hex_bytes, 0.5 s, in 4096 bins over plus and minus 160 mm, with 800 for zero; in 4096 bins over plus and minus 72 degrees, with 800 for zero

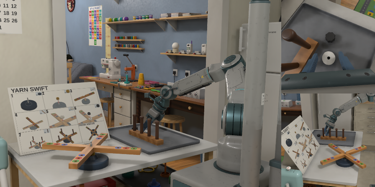R 27 439 1698, -50 84 20, 37 0 93, 58. Camera 1310, 0 15 99, 100 -1 0

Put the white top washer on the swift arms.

7CF7FD85080080080079E
